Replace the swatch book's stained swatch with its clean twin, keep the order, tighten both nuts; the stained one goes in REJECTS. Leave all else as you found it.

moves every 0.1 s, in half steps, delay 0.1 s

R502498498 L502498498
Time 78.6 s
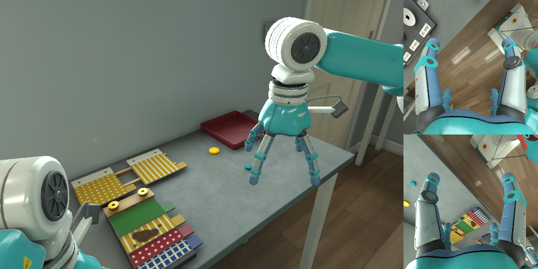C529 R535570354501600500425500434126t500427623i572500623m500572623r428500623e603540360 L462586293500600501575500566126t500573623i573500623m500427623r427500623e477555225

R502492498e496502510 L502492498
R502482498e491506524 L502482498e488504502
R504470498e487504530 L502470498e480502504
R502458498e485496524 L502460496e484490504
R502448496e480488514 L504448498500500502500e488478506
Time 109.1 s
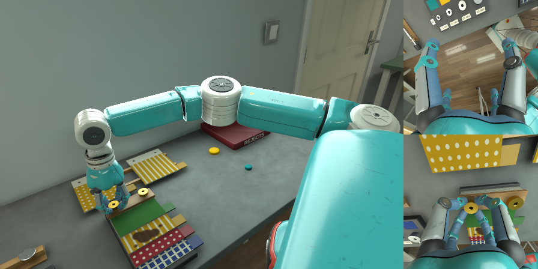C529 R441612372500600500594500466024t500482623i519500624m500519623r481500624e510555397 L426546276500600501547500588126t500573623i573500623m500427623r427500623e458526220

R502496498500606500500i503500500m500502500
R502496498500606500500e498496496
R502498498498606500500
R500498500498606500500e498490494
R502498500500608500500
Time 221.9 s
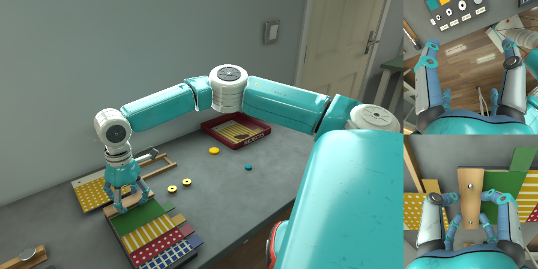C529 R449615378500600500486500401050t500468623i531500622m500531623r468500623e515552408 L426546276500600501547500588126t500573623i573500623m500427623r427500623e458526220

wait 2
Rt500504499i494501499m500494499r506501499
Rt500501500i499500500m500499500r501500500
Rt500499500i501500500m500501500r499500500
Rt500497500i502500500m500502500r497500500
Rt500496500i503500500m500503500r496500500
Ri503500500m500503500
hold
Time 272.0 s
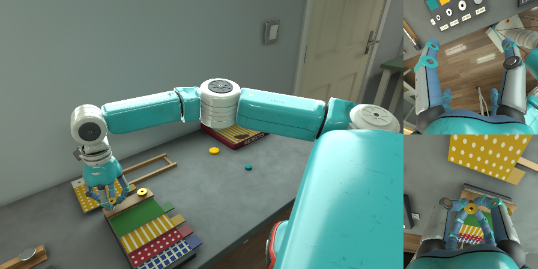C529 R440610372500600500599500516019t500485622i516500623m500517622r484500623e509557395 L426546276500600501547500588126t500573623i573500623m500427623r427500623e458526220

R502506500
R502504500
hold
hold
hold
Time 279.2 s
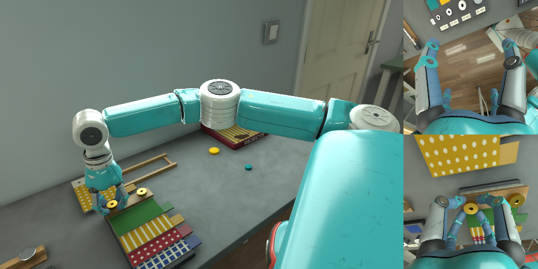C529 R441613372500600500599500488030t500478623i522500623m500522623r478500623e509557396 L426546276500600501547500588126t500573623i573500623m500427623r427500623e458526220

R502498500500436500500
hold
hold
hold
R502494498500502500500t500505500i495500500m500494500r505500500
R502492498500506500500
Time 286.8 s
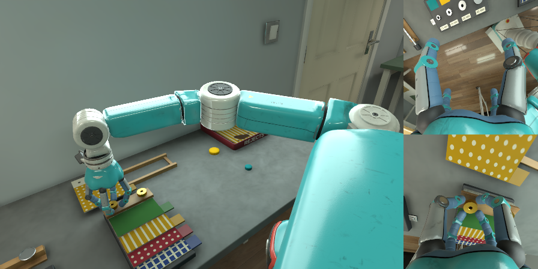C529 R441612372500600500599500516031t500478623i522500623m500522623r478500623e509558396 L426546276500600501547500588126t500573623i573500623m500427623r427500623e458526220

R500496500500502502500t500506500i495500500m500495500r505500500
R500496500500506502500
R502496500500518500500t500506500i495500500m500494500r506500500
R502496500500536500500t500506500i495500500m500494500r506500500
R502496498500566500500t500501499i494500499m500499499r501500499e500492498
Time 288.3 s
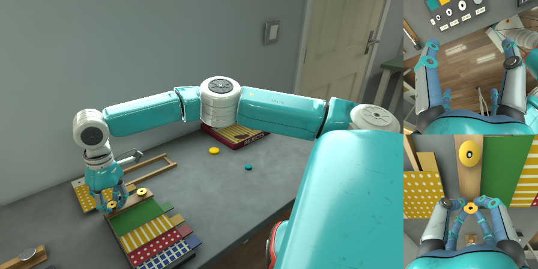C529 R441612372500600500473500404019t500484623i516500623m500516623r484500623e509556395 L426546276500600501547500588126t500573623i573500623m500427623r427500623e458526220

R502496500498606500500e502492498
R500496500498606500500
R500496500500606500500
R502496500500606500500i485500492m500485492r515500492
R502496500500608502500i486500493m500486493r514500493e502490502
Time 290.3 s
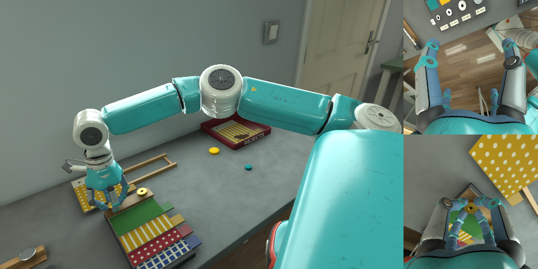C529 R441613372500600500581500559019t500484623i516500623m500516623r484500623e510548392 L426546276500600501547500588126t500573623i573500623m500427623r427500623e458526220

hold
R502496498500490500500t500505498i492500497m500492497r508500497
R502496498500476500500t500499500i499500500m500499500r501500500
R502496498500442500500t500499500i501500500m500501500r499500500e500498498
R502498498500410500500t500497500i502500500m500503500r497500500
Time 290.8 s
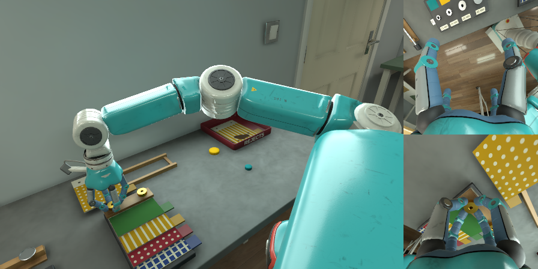C529 R441612372500600500566500575022t500483624i518500624m500518624r483500624e510548392 L426546276500600501547500588126t500573623i573500623m500427623r427500623e458526220

R502498498500396500500t500497499i503500499m500504499r496500499
R500498500500392500500t500496499i504500499m500504499r496500499
R500498500502392502500t500497500r497500500
R502498500502392502500i502500500m500501500e500502504
R502496500500392500500
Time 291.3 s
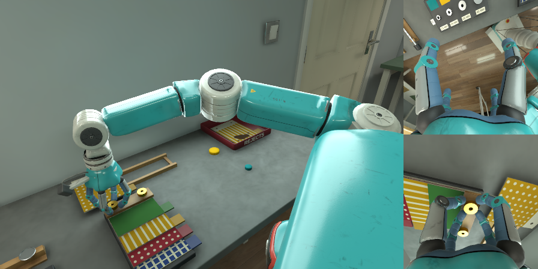C529 R441613372500600500471500596031t500478623i522500623m500522623r478500623e509551394 L426546276500600501547500588126t500573623i573500623m500427623r427500623e458526220

R502496500500392500500
R502498500502392500500
R502498500502392500500e498506500
R502496498500392500500
R502496498500392500500
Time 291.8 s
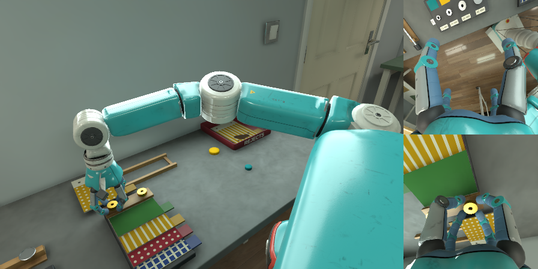C529 R441612372500600500403500525031t500478623i522500623m500522623r478500623e509553395 L426546276499600501547500588126t500573623i573500623m500427623r427500623e458525220

R502498500502392500500
R500498500502392500500e500504498
R502496498500392500500
R502496498500392500500
R502498500500392500500
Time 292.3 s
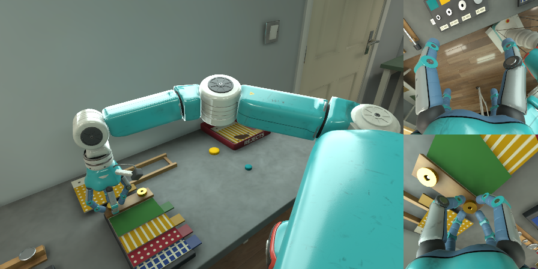C529 R441613372500600500428500430031t500478623i522500623m500522623r478500623e509555395 L426546276500600501547500588126t500573623i573500623m500427623r427500623e458526220

R502498500502392500500e502504500
R502496500502392500500
R502496498500392502500
R502498498500392500500e500502502
R500496500502392500500
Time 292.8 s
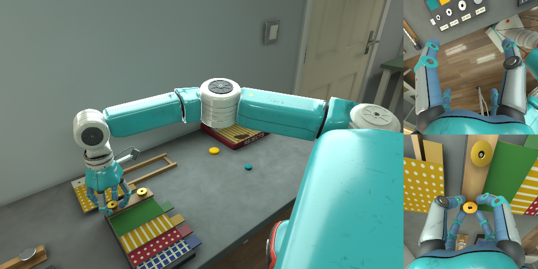C529 R441613372500600500512500401031t500478623i522500623m500522623r478500623e509557396 L426546276500600501547500588126t500573623i573500623m500427623r427500623e458525220

R500496498502392500500
R502498498500392500500
R502498500500392500500e502500502
R502498500500392500500
R502496500500392500500
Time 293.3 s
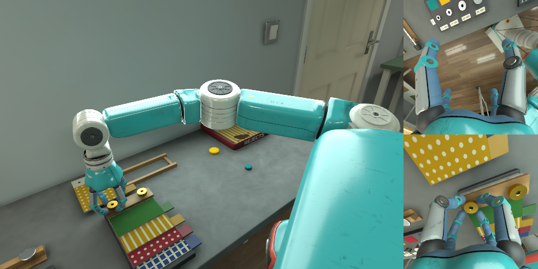C529 R441613372500600500591500459031t500478623i522500623m500522623r478500623e509557395 L426545276500600501547500588126t500573623i573500623m500427623r427500623e458525220

R502498500500400500500
R500496500500438502500
R502496498500478502500
hold
R502496500500500500500
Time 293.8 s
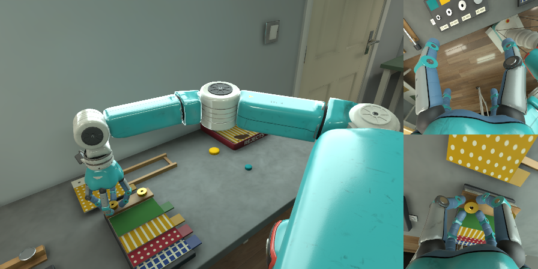C529 R441613372500600500599500517031t500478623i522500623m500522623r478500623e509558396 L426546276500600501547500588126t500573623i573500623m500427623r427500623e458525219

hold
Rt500505500i496500500m500496500r504500500
R502498498500502500500t500506500i495500500m500495500r505500500
R502498498502506500500t500506500i495500500m500495500r505500500
R502498500502520500500t500506500i495500500m500495500r506500500
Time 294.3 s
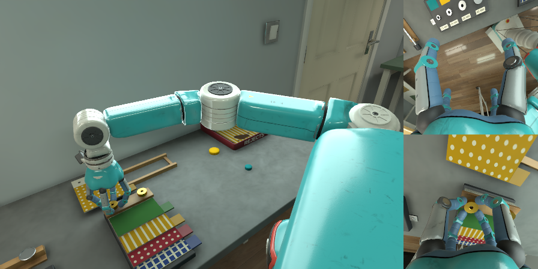C529 R441613372500600500599500515023t500482624i519500623m500519623r481500623e509558396 L426546276500600501547500588126t500573623i573500623m500427623r427500623e458525219

R502496500500536500500t500500499i500500499m500495500r506500500
R502496500498564500500t500502499i498500499m500498499r502500499e500490500
R502498500498592500500t500508496i490500496m500491496r508500496
R500496500500604500500t500513494i483500493m500485492r514500492
R502496500500606500500i485500493
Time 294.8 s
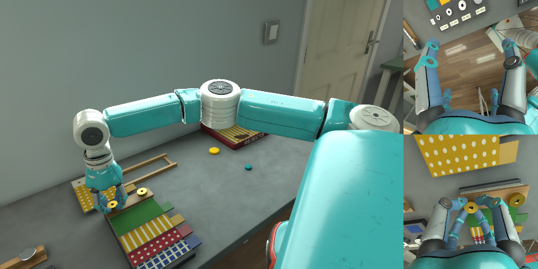C529 R441613372500600500591500459020t500484624i518500623m500517623r484500623e509557396 L426546276500600501547500588126t500573623i573500623m500427623r427500623e458526220

R502496498500606500500
R502496498500608500500e500492498
R502496498500608500500
R502496498500606500500
R502496498498606500500e500496502
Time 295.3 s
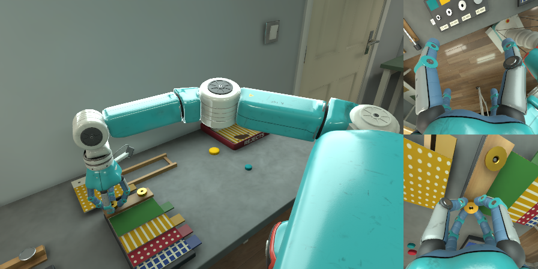C529 R441613372500600501503501400019t500484623i517500623m500516623r485500623e509556395 L426546276500600500547500588126t500573623i573500623m500427623r427500623e458526220

R502496498498606500500
R502496498500606500500
R502496498500608500500e500490498 Le500502500
R502496498500606500500
R502496498500606500500
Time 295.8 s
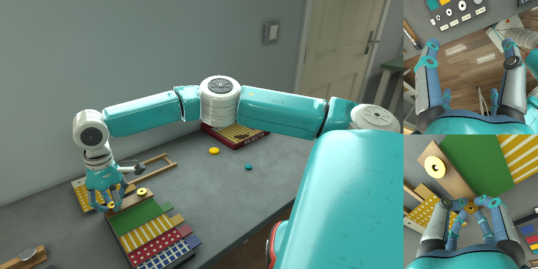C529 R441613372500600500423500436019t500484623i517500623m500516623r484500623e509555395 L426546276500600501547500588126t500573623i573500623m500427623r427500623e458526220

R502496498500606502500
R502496498500608502500e502490500
R502496498498608500500r514499493
R502496498498606500500i486499494r514499493
R502496500500606500500i486499494r514499493e500492496
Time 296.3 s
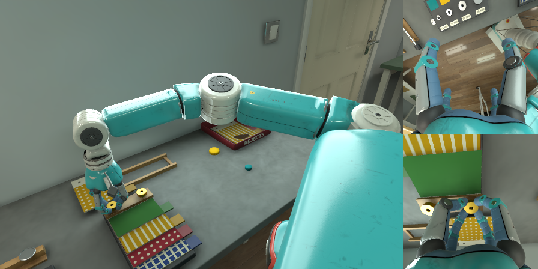C529 R441613372500600500405500531019t500484623i517500623m500516623r484500623e509553394 L426546276500600501547500588126t500573623i573500623m500427623r427500623e458525220

R502496500500606500500t500511495i486499494r514499493
R500496500500608500500
R500496500500608502500e500490496
R502496500500606502500
R502496500500606500500t500513494i484499492m500484492r516499492
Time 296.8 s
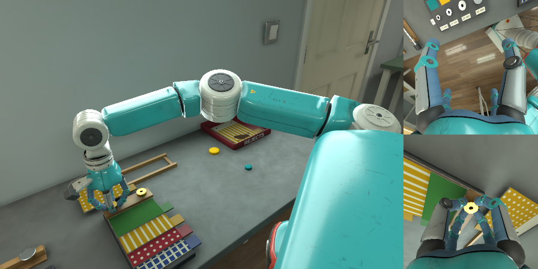C529 R441613372500600500476500597019t500484623i517500623m500516623r485500623e509551393 L426546276500600501547500588126t500573623i573500623m500427623r427500623e458526220

R500496500500606500500t500511495i486499493m500486493r514499493
R502496500500608500500i486499493r514499493e500490494
R502496502500608500500t500512494i485499492m500485492r515499492
R502498500500600500500t500511495i486499493m500486493r514499493
R500496500500562500500i486499493r514499493
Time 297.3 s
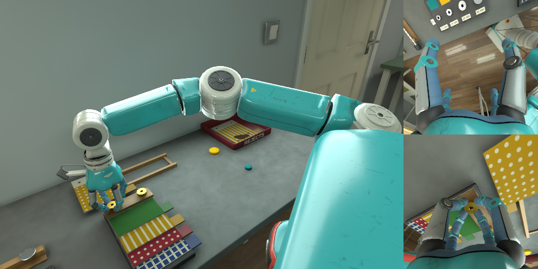C529 R441613372500600500569500572019t500484624i517500623m500516623r485500623e509549393 L426546276500600501547500588126t500573623i573500623m500427623r427500623e458525220

R502496500i486499494r514499493
Ri486499494r514499493
Ri486499493r514499493
Rt500508496i489499495m500489495r511499495
R502496500500492500500t500503499i496500499m500496499r504500499e500494496
R502496500500476500500t500499500i501500500m500501500r499500500
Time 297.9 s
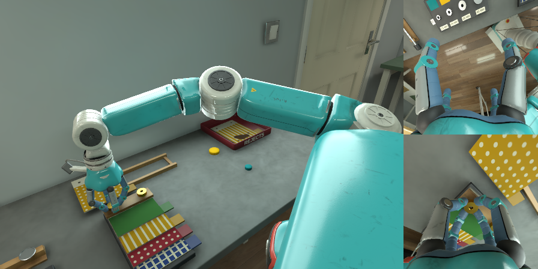C529 R441613372500600500580500560019t500484624i517500623m500517623r484500623e509549392 L426546276500600501547500588126t500573623i573500623m500427623r427500623e458526220

R502498500500442502500t500498500i502500500m500502500r498500500
R502498500500410500500t500497499i503500499m500503499r497500499
R502498500502396500500t500496499i504500499m500504499r496500499
R502498498502392500500t500496500i505500500m500504500r496500500e500506502
R502496498500392500500t500497500i502500500r497500500
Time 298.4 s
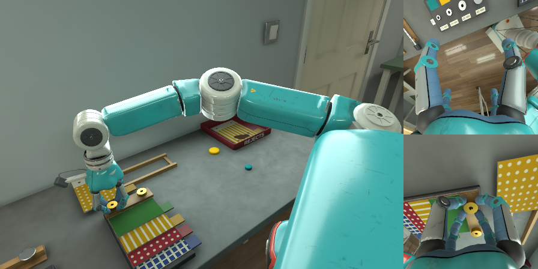C529 R441613372500600500522500598028t500479623i521500623m500520623r480500623e509550393 L426546276500600501547500588126t500573623i573500623m500427623r427500623e458525220

R500496498500392500500t500499500m500501500
R500498500500392500500
R502498500500392500500e500504502
R502496498502392500500
R502496498502392500500
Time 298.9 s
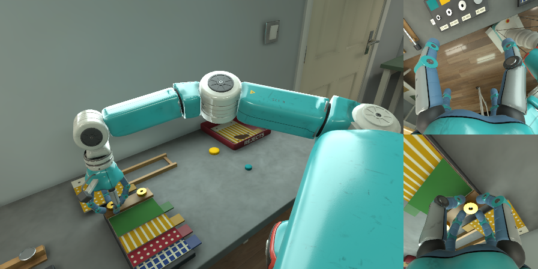C529 R441613372500600500421500562031t500478623i523500623m500522623r478500623e509552394 L426546276500600501547500588126t500573623i573500623m500427623r427500623e458526220

R502498500500392500500
R502496500500392500500e500506504
R502496500500392500500
R502498498500392500500
R502498498502392500500e500502498
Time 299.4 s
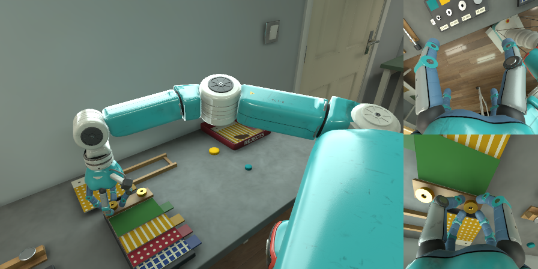C529 R441613372500600500403500474031t500478623i523500623m500522623r478500623e509554395 L426546276499600501547500588126t500573623i573500623m500427623r427500623e458525220

R502498498502392500500
R502496500500392500500
R502496500500392500500
R502496500500392500500e498504500
R502498498500392500500
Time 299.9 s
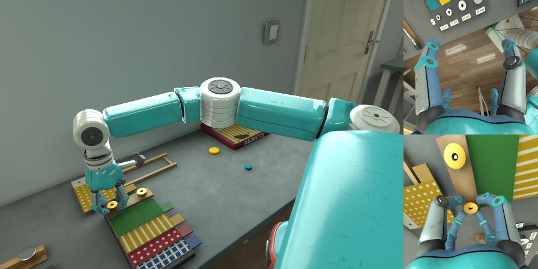C529 R441613372500600500472500404031t500478623i523500623m500522623r478500623e509556395 L426546276500600501547500588126t500573623i573500623m500427623r427500623e458526220

R500498498502392502500
R502498500502392502500e498502502
R502496500500392500500
R502496500500392500500
R502498498500392500500
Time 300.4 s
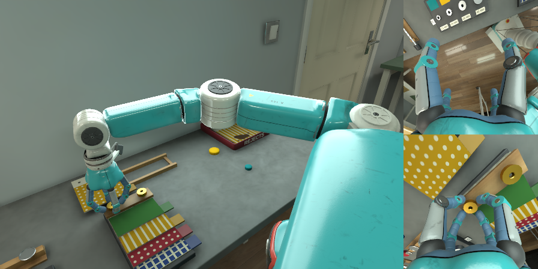C529 R441613372500600500575500433031t500478623i523500623m500522623r478500623e509558396 L426546276500600501547500588126t500573623i573500623m500427623r427500623e458525220

R502498498502392500500e498502498
R500496500502392500500
R500496500500400500500
R502496500500438500500
R502498500500478500500
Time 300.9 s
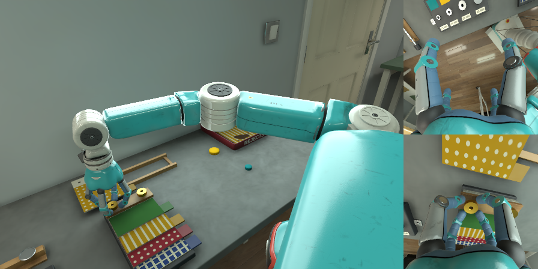C529 R441613372500600500599500512031t500478623i523500623m500522623r478500623e509559395 L426546276500600501547500588126t500573623i573500623m500427623r427500623e458526220

hold
R502496498
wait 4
R502496500
hold
hold
R502496498500502502500t500505500i496500500m500496500r504500500
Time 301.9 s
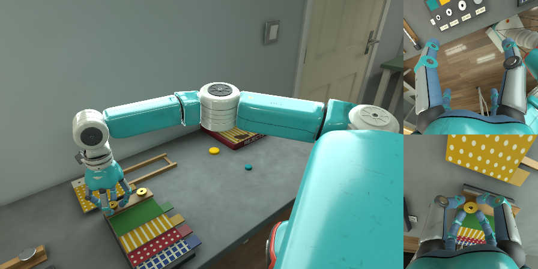C529 R441613372500600500599500516031t500478623i523500623m500522623r478500623e509559396 L426546276500600501547500588126t500573623i573500623m500427623r427500623e458526220

R502494498500504502500i495500500r505500500
R502494500500514500500t500506500m500496500r505500500e502492500
R502496500500528500500t500506500i495500500m500495500r505500500
R502498498500558500500t500500499i495500500r505500500
R502500498500588500500i499500500m500498500r506500500
